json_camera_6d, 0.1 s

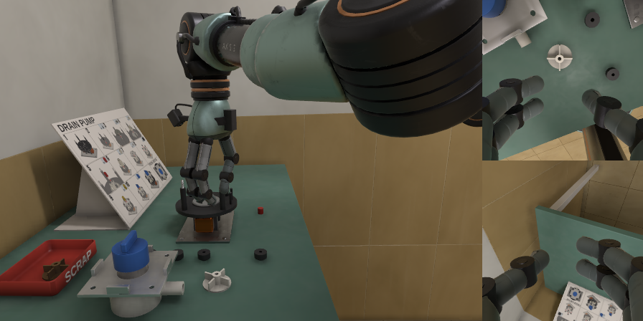R 354 -229 1002, -34 73 60, 5 65 -76, 24, tips 0 -21 145, 12 20 146, -12 20 146. L -43 48 531, 2 97 25, 52 -22 82, 34, tips 0 26 145, 12 -25 147, -12 -25 147. Base. Camera 349, -3 -97 -24
{"right": {"position": [0.354, -0.229, 1.002], "rotation": [0.938, 0.228, 0.261, 0.054, 0.649, -0.759], "gripper": 0.024, "thumb": [0.000, -0.021, 0.145], "index": [0.012, 0.020, 0.146], "middle": [-0.012, 0.020, 0.146]}, "left": {"position": [-0.043, 0.048, 0.531], "rotation": [-0.851, -0.111, 0.513, 0.525, -0.222, 0.822], "gripper": 0.034, "thumb": [0.000, 0.026, 0.145], "index": [0.012, -0.025, 0.147], "middle": [-0.012, -0.025, 0.147]}, "base": [0.000, 0.000, 0.000]}

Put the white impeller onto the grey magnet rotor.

{"right": {"position": [0.351, -0.227, 1.006], "rotation": [0.939, 0.226, 0.259, 0.055, 0.645, -0.762], "gripper": 0.024, "thumb": [0.000, -0.022, 0.145], "index": [0.012, 0.021, 0.146], "middle": [-0.012, 0.020, 0.146]}, "left": {"position": [-0.046, 0.049, 0.535], "rotation": [-0.851, -0.105, 0.515, 0.525, -0.219, 0.822], "gripper": 0.034, "thumb": [0.000, 0.027, 0.145], "index": [0.012, -0.024, 0.147], "middle": [-0.012, -0.025, 0.147]}, "base": [-0.001, 0.000, -0.001]}
